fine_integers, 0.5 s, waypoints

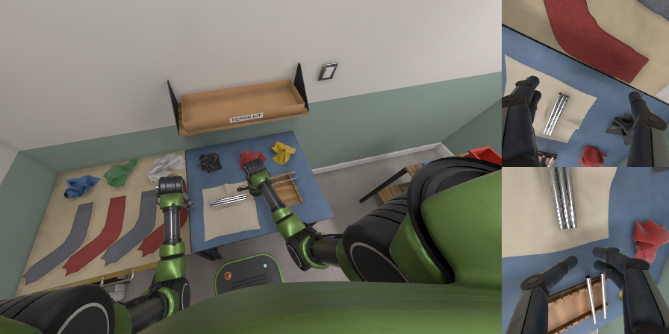R 488 -119 859, 37 1 -93, 93 2 37, 22, tips 0 -20 146, 12 19 147, -12 19 146. L 510 221 913, 0 0 -100, 94 35 0, 126, tips 0 75 145, 12 -74 147, -12 -74 147. Base. Camera 100 -16 1730, 51 -12 -85, -23 -97 0
48774,-11861,85875,19989,20335,3921,2184,0,-2007,14574,1152,1881,14661,-1152,1893,14646,51006,22107,91284,17926,25737,-30,12610,0,7518,14543,1152,-7408,14653,-1152,-7408,14653,0,0,0

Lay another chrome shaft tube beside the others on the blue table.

50761,-27553,84529,19701,20681,3655,2193,0,-1980,14566,1152,1962,14657,-1152,1870,14644,51005,22090,91288,17929,25742,-17,12610,0,7519,14542,1151,-7410,14652,-1152,-7410,14652,8,-2,-2
